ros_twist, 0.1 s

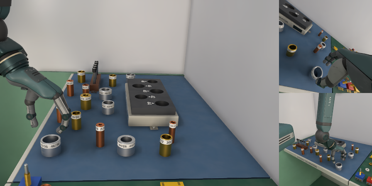R 353 -238 75, 0 0 -100, 75 -66 0, 53, tips 15 13 124, 24 81 125, 7 81 125. Camera 284 -807 356, 45 83 -34, 89 -46 5

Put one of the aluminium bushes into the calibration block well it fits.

twist: {linear: {x: 0.009, y: -0.008, z: -0.041}, angular: {x: 0.00, y: 0.00, z: 0.00}}
gripper: {position: 0.053}
thumb: {thumb_x: 0.000, thumb_y: 0.000, thumb_z: 0.000}
index: {index_x: 0.000, index_y: 0.000, index_z: 0.000}
middle: {middle_x: 0.000, middle_y: 0.000, middle_z: 0.000}
